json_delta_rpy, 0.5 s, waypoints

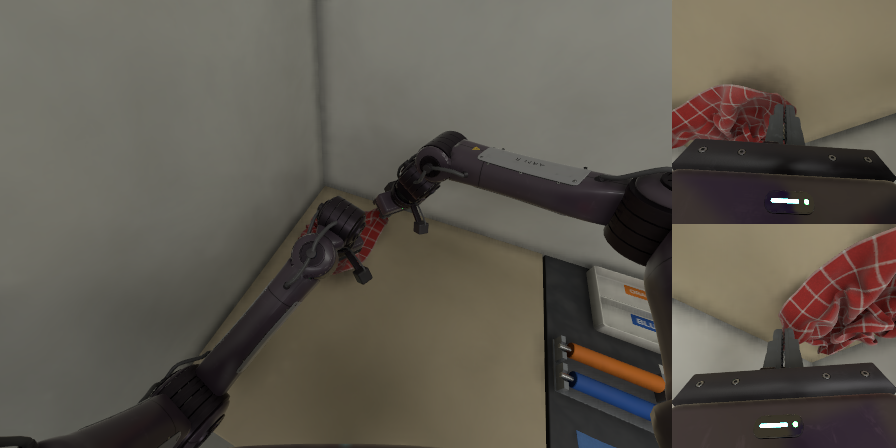R 655 -135 885, 39 17 -91, -40 92 0, 2. L 491 15 882, 19 12 -97, -48 88 2, 2. Base. Head 0 49. Camera 135 -1 1439, 66 0 -75, 0 -100 0

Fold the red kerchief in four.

{"right": {"position": {"x": -0.2, "y": 0.5, "z": 51.9}, "grip": 0.03}, "left": {"position": {"x": 0.1, "y": -0.5, "z": 51.8}, "rotation": {"roll": 0.0, "pitch": -0.1, "yaw": 0.0}, "grip": 0.03}, "base": {"forward": 0.0, "left": 0.1, "turn_left": 0.0}}
